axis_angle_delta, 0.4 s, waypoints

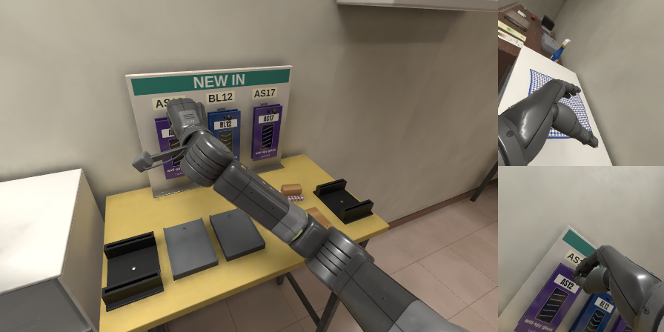R 689 -105 251, 82 1 -57, 57 1 82, 0, tips 15 41 124, 23 50 125, 5 48 122, -10 42 60, -22 41 54. L 594 319 220, 98 -1 -18, -1 -100 1, 96, tips 15 12 123, 21 -105 124, 4 -106 126, -13 -107 122, -28 -105 102. Base. Head -24 29. Camera 121 -36 501, 75 -36 -55, -40 -91 4

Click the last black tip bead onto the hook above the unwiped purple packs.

right position: -0.6 -0.2 0.6; rotation: -0.11 0.84 -0.53 0.4; gripper: 1.3; thumb: 0.1 -0.8 0.1; index: 0.1 1.0 0.0; middle: 0.1 1.4 0.4; ring: 0.0 -0.2 0.6; little: 0.1 -0.2 0.5
left position: 0.1 0.0 0.0; gripper: 9.6; thumb: 0.0 0.0 0.0; index: 0.0 -0.1 0.0; middle: 0.0 0.0 0.0; little: 0.0 0.0 0.0
base: 0.0 0.0 0.0
